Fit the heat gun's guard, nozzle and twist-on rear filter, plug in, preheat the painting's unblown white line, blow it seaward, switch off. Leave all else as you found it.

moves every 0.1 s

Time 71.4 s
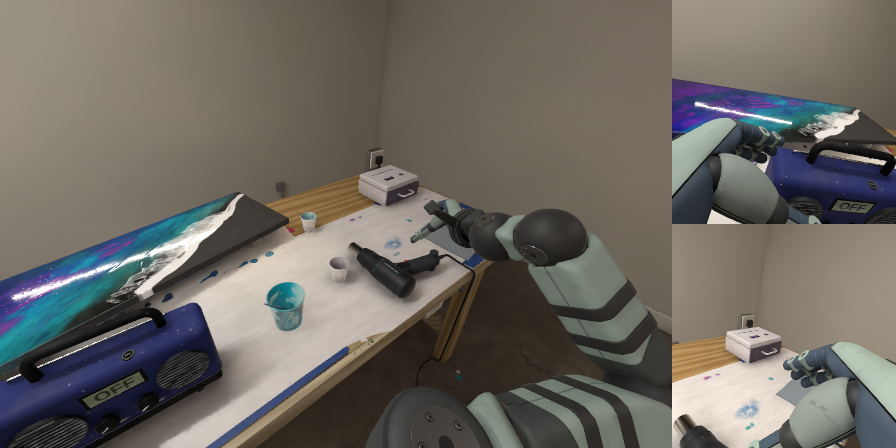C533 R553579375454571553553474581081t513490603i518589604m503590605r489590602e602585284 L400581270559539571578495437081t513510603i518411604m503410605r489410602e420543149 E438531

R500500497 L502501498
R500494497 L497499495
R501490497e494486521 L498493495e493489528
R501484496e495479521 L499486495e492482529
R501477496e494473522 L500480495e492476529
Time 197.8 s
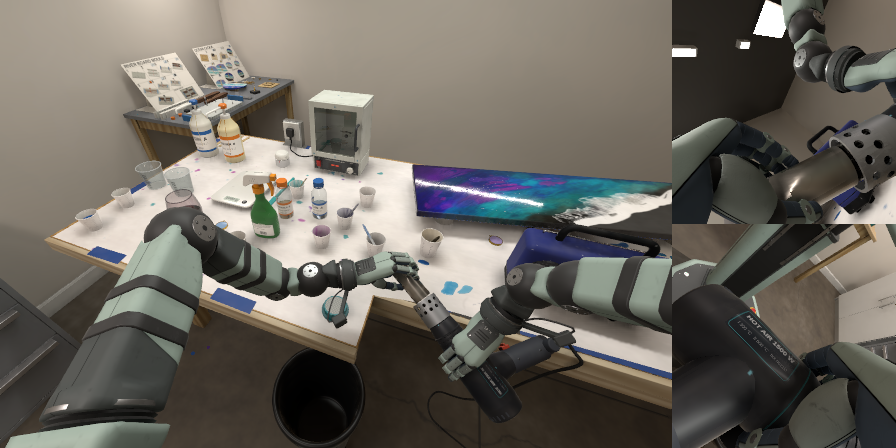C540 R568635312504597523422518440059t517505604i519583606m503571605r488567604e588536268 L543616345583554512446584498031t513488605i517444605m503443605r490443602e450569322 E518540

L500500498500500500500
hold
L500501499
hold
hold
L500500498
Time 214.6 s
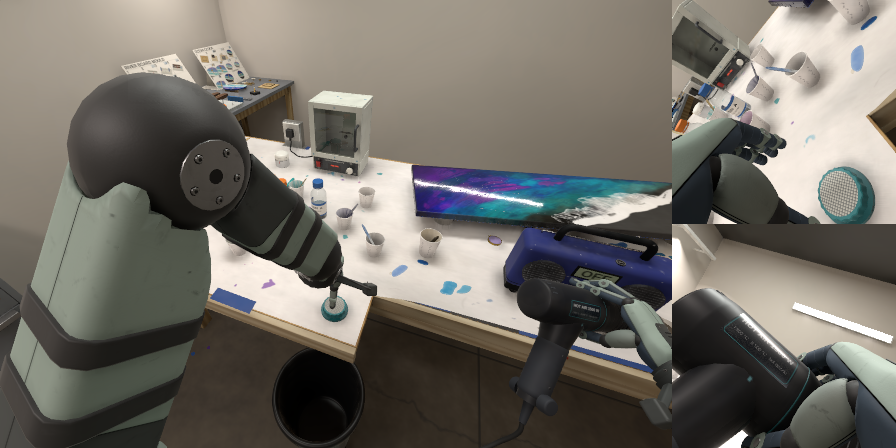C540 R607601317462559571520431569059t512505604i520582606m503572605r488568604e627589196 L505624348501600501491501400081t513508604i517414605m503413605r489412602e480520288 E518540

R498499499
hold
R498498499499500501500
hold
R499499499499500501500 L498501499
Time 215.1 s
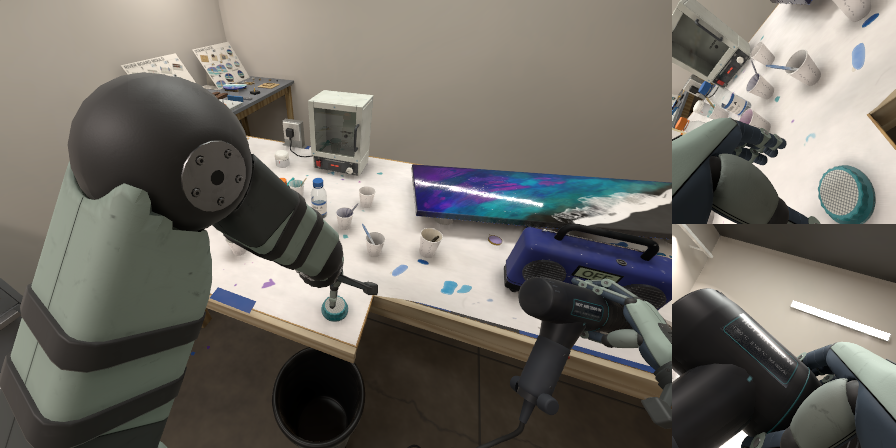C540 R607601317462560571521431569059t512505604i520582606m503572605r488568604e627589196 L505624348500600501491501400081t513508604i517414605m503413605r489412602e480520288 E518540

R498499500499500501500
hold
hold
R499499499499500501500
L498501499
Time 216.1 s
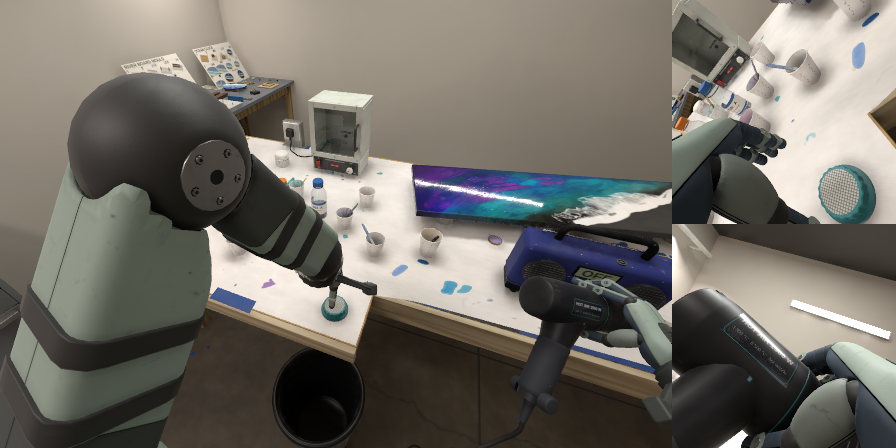C540 R607601317461559570522432570059t512505604i520582606m503572605r488568604e628588196 L504624348501600501491501400081t513508604i517414605m503413605r489412602e480520288 E518540

Lt500501500i501497499m501499500r500518500
Lt500502500i502497499m501498500r501544487
Li502497499m502498500r502550466
Lr502534455
Lt500501500
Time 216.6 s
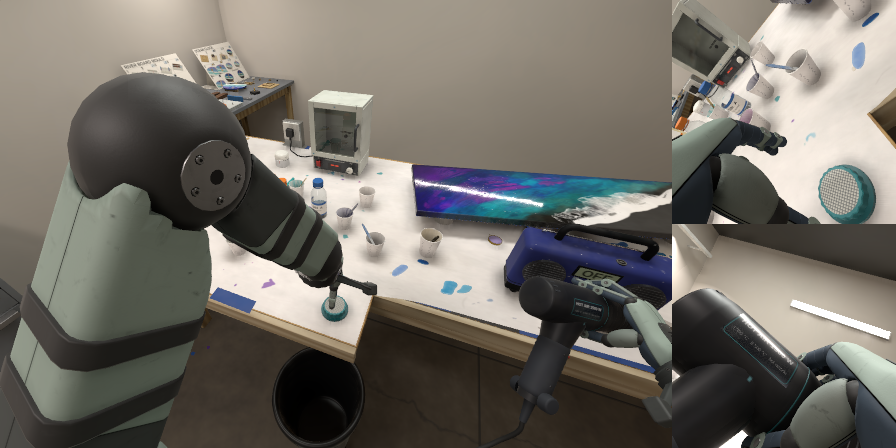C540 R607601317461559570522432570059t512505604i520582606m503572605r488568604e628588196 L504624348501600501491501400081t513510603i519413605m505411605r491465572e480520288 E518540

hold
hold
L500520501499500500500
L501538503r500500499
L500543503
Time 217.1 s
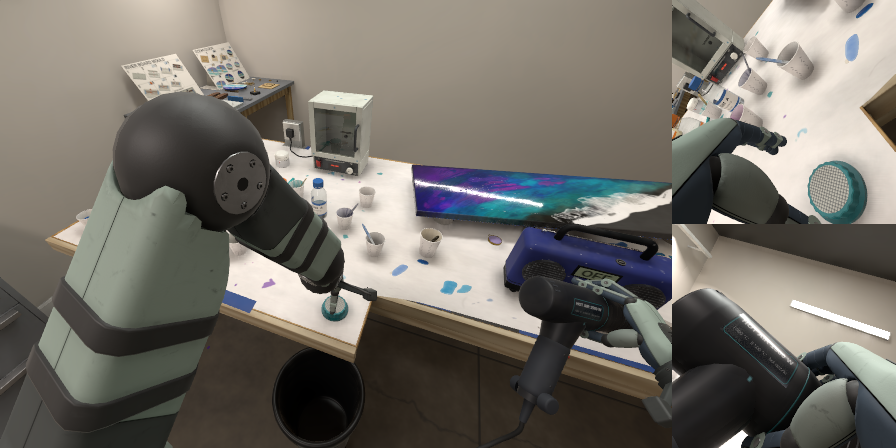C540 R607601317461559571522432570059t512505604i520582606m503572605r488568604e628588196 L505632349500600500491500400081t513511603i519413605m505411605r491466556e483525293 E518540

L499536501500500500500
L499528499
L499521498
R498498498 L498512498
L498505499
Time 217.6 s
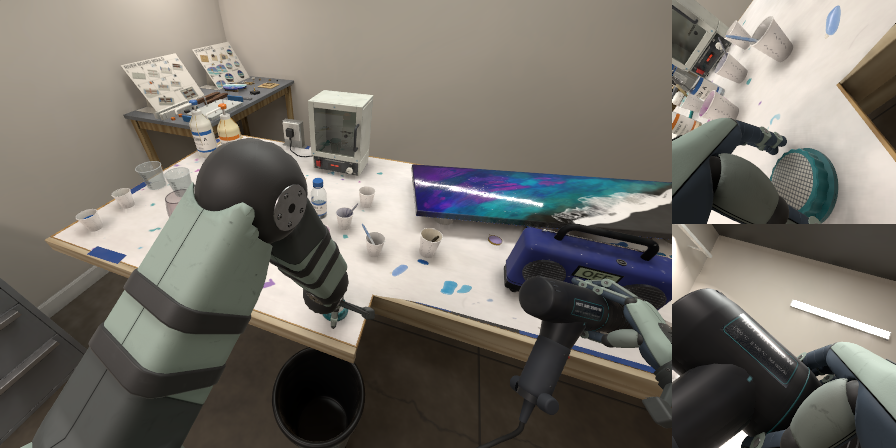C540 R607601317461559570522432570059t512505604i520582606m503572605r488568604e627589196 L505645349500600499491499400081t513511603i519413605m505411605r491466556e487535300 E518540

hold
hold
Lt500497501i501503500m500503500
Lt500495501i501505500m500504500
Li500504500m500505500
Lt500496501i500500499m500505500
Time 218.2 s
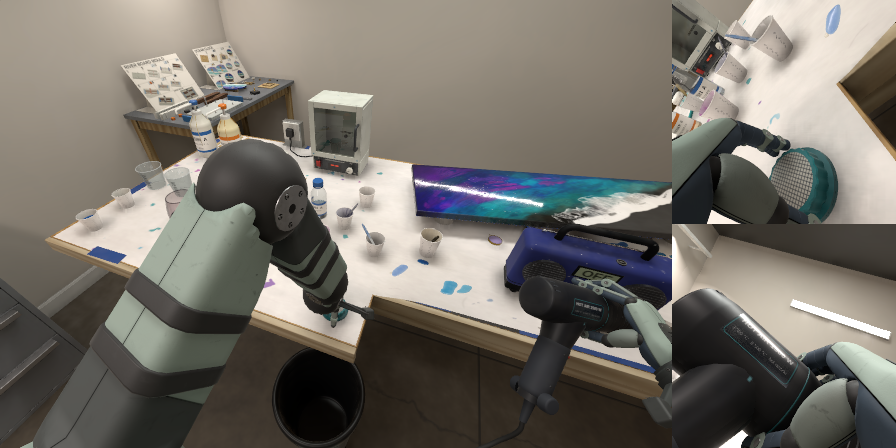C540 R607601317461559570522432570059t512505604i520582606m503572605r488568604e627589196 L505645349500600500491500400076t513506604i520420607m505415605r491466556e487535300 E518540

Lt500494500i500497498m500505500
Li500496498m500505500
Li500492498m500505500
Lt500496500m500505500
Lt500495500m500505500
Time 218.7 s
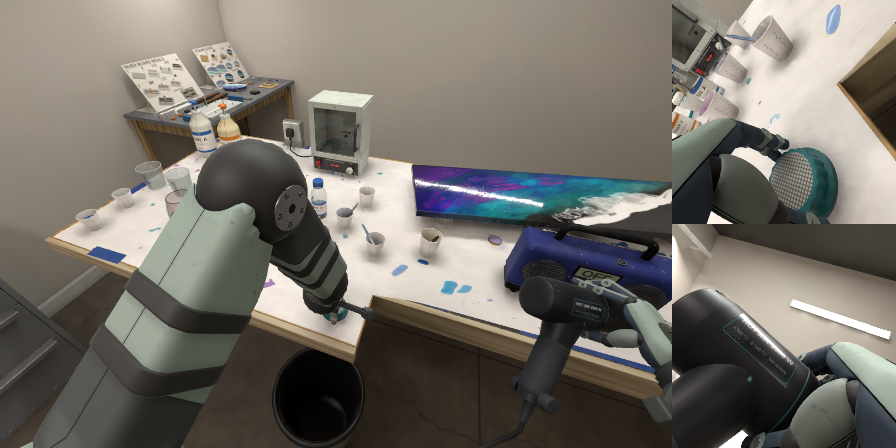C540 R607601317461559570522432570059t512505604i520582606m503572605r488568604e627589196 L505645349500600500491500400068t513500604i519416606m505422605r491466556e487535300 E518540

Lt500495500m500505500
Lt500495500m500505500
Lt500495500m500505500
Lt500495500m500505500
Lt499500500m500501500
Lt500490499i500505501m500505499r500500499
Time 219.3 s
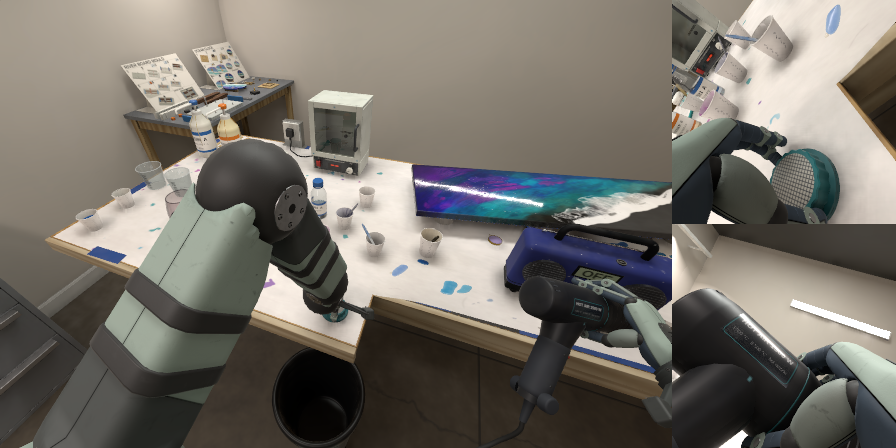C540 R607601317461559570522432570059t512505604i520582606m503572605r488568604e627589196 L505645349500600500491500400060t513494605i520413605m505428606r491466556e487535300 E518540

Lt501479498i500510503m500510498r500500497
Lt502470495i499514503m500514497
Lt501474495m500516496
Lt501475494i500509500m500520495r500500498
Lt500476494i500508500m500522495r500500498
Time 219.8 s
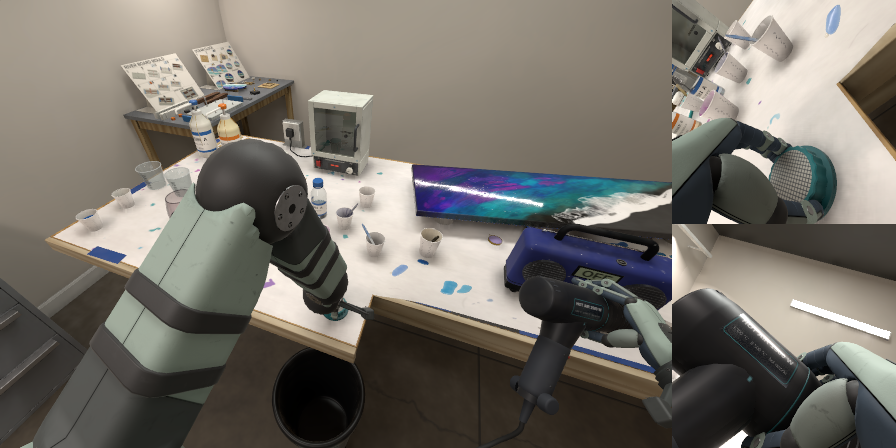C540 R607601317461559570522432570059t512505604i520582606m503572605r488568604e627589196 L505645349500600500491500400050t514488605i519425608m505426605r491466552e487535300 E518540

Li500507500r500500498
Lt500475494i500505500r500500498
hold
Lr500499498
hold
L499490499
L500469499500500499500r500499498
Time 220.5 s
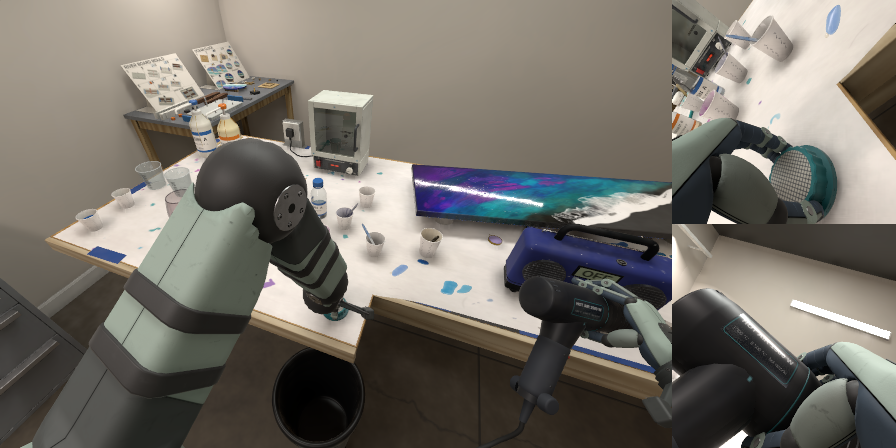C540 R607601317461560570522432570059t512505604i520582606m503572605r488568604e627589196 L505644349500600500491500400049t514488605i520426607m505427605r491465549e487534299 E518540

L505457495498498495500
L512460489495495490500
L518470487493492487500
L520476487493491486500
L521479487493491485500
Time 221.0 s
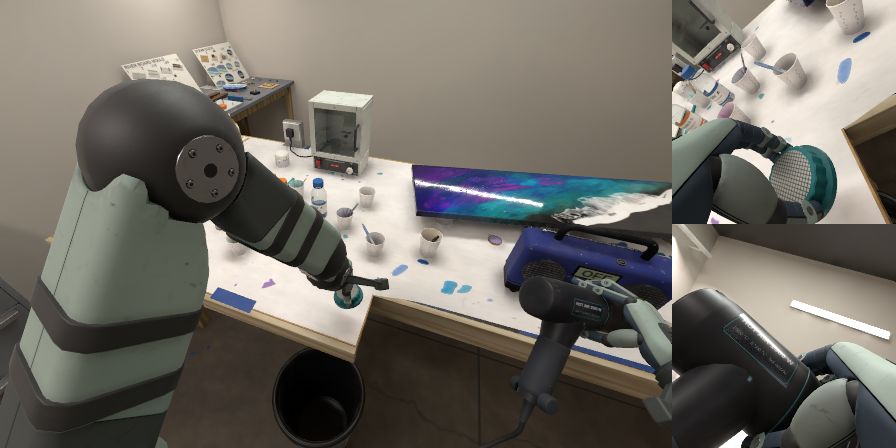C540 R607601317461559570522432570059t512505604i520582606m503572605r488568604e628589196 L513625344518598492500492400049t514488605i520426607m505427605r491464547e477521291 E518540

L520480486493492485500
L520479485493492485500
L520478484493492485500
L519479485493491485500
L519480486493491485500
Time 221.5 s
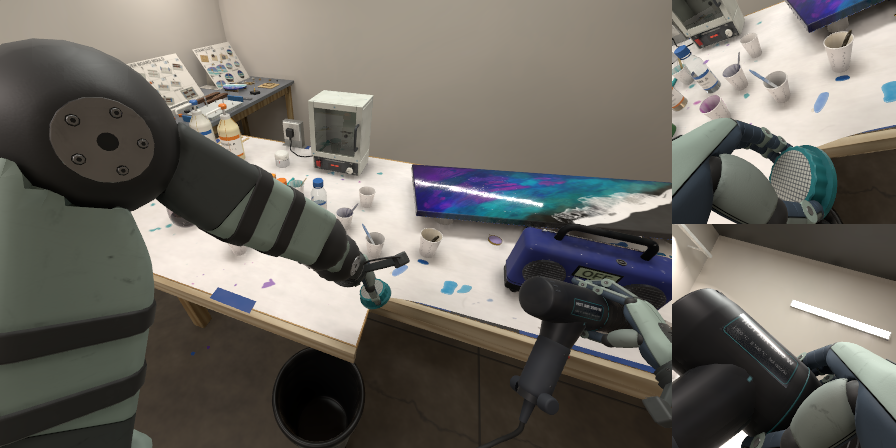C540 R607601317461559570522432570059t512505604i520582606m503572605r488568604e628589196 L525613337545588485511478403049t514488605i520426607m505427605r491464547e469516287 E518540

L520480485493491485500
L521480485493492485500
L520480485493492484500
L520480485493492485500
L520480485493492485500
